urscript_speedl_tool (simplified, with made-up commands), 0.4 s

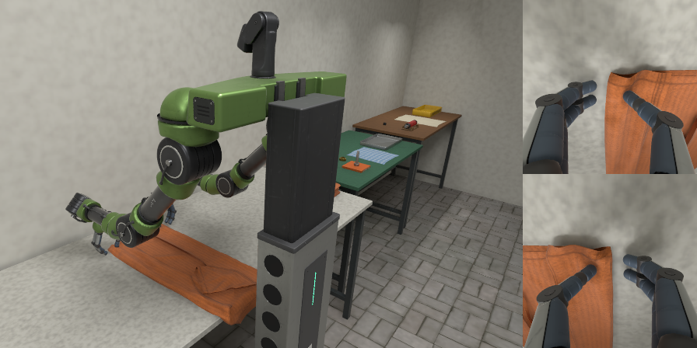R -414 844 1528, -6 100 -7, 52 9 85, 38, tips 0 -28 146, 12 27 147, -12 27 147. L -576 843 1309, 5 100 8, 67 -9 74, 37, tips 0 28 146, 12 -27 147, -12 -27 147. Base. Camera 1670, 1 36 93, 100 -3 0

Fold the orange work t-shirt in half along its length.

right: speedl(in_tool([0.000, 0.000, 0.004, 0.00, 0.00, 0.00]), a=5)
right: rq_move(179)
right: set_thumb([0.000, 0.000, 0.000])
right: set_index([0.000, 0.000, 0.000])
right: set_middle([0.000, 0.000, 0.000])
left: speedl(in_tool([0.001, 0.000, 0.001, 0.00, 0.00, 0.00]), a=5)
left: rq_move(179)
left: set_thumb([0.000, 0.000, 0.000])
left: set_index([0.000, 0.000, 0.000])
left: set_middle([0.000, 0.000, 0.000])
set_base([0.000, 0.000, 0.000])
